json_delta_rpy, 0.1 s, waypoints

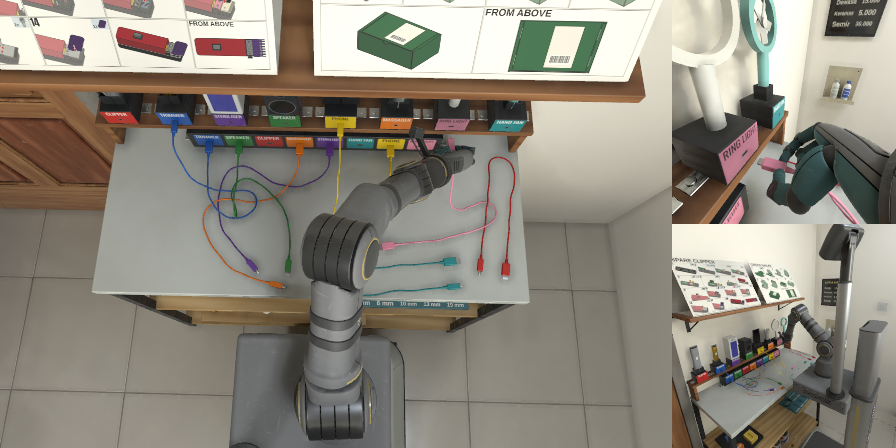R 569 -236 126, 65 0 -76, 0 -100 -1, 4, tips 14 27 90, 16 48 92, 5 38 52. Base. Camera 86 -4 1145, 29 1 -96, 2 -100 0

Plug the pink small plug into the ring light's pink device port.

{"arm": {"position": {"x": 4.1, "y": -1.9, "z": 0.0}, "rotation": {"roll": -0.1, "pitch": 1.2, "yaw": -2.3}, "grip": 0.00, "thumb": {"thumb_x": 1.2, "thumb_y": 6.2, "thumb_z": -2.9}, "index": {"index_x": 0.8, "index_y": -7.9, "index_z": -4.5}, "middle": {"middle_x": 0.0, "middle_y": -0.4, "middle_z": 0.4}}}
